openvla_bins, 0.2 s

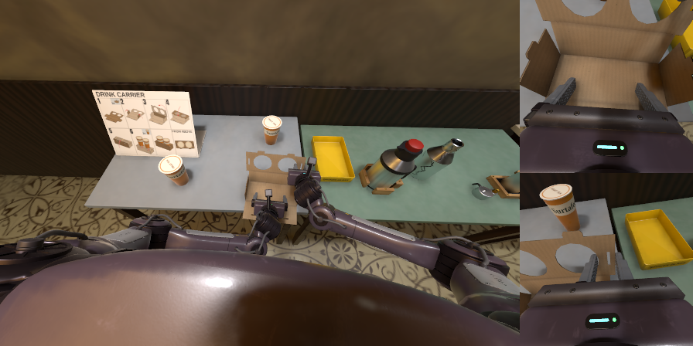R 167 -24 725, 10 -44 89, 99 9 -7, 32. L 44 103 758, 9 -32 94, 99 9 -6, 110. Base. Camera 710, 0 -54 -84

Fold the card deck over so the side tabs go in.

128 128 128 128 128 128 100 128 128 128 128 128 128 255 128 128 128
